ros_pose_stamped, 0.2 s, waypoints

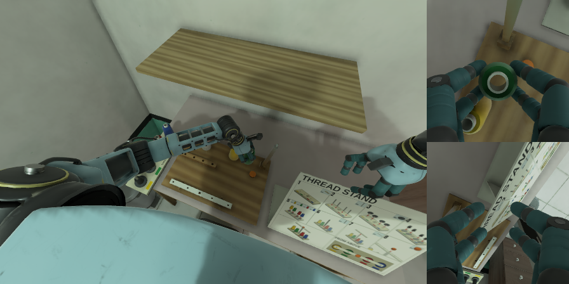R 361 -302 334, -1 0 -100, -91 -41 1, 29, tips 19 -23 131, 19 23 131, -19 23 131, -19 -23 131. L 475 -35 116, 15 -48 -86, -95 -31 0, 26, tips 19 21 130, 19 -21 131, -19 -23 131, -19 23 131. Base. Head 18 58. Camera 120 19 730, 50 17 -85, 31 -95 0
right_pose: {position: {x: 0.3610, y: -0.3018, z: 0.3338}, orientation: {x: 0.840, y: -0.543, z: -0.002, w: 0.002}}
right_gripper: {position: 0.0295}
right_thumb: {thumb_x: 0.0186, thumb_y: -0.0231, thumb_z: 0.1311}
right_index: {index_x: 0.0186, index_y: 0.0225, index_z: 0.1308}
right_middle: {middle_x: -0.0186, middle_y: 0.0230, middle_z: 0.1311}
right_ring: {ring_x: -0.0186, ring_y: -0.0226, ring_z: 0.1309}
left_pose: {position: {x: 0.4747, y: -0.0350, z: 0.1162}, orientation: {x: 0.781, y: -0.568, z: 0.211, w: 0.154}}
left_gripper: {position: 0.0262}
left_thumb: {thumb_x: 0.0186, thumb_y: 0.0214, thumb_z: 0.1303}
left_index: {index_x: 0.0186, index_y: -0.0210, index_z: 0.1306}
left_middle: {middle_x: -0.0186, middle_y: -0.0228, middle_z: 0.1311}
left_ring: {ring_x: -0.0186, ring_y: 0.0226, ring_z: 0.1307}
base: {forward: 0.0000, left: 0.0000, turn_left: 0.000}
head: {pan: 0.313, tilt: 1.011}

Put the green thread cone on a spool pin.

right_pose: {position: {x: 0.3604, y: -0.3012, z: 0.3343}, orientation: {x: 0.840, y: -0.543, z: -0.001, w: 0.003}}
right_gripper: {position: 0.0298}
right_thumb: {thumb_x: 0.0186, thumb_y: -0.0229, thumb_z: 0.1310}
right_index: {index_x: 0.0186, index_y: 0.0229, index_z: 0.1309}
right_middle: {middle_x: -0.0186, middle_y: 0.0230, middle_z: 0.1307}
right_ring: {ring_x: -0.0186, ring_y: -0.0223, ring_z: 0.1307}
left_pose: {position: {x: 0.4179, y: 0.0086, z: 0.1487}, orientation: {x: 0.825, y: -0.501, z: 0.222, w: 0.136}}
left_gripper: {position: 0.0114}
left_thumb: {thumb_x: 0.0186, thumb_y: 0.0113, thumb_z: 0.1273}
left_index: {index_x: 0.0186, index_y: -0.0061, index_z: 0.1255}
left_middle: {middle_x: -0.0186, middle_y: -0.0058, middle_z: 0.1251}
left_ring: {ring_x: -0.0186, ring_y: 0.0067, ring_z: 0.1257}
base: {forward: -0.0001, left: -0.0001, turn_left: 0.000}
head: {pan: 0.310, tilt: 1.011}
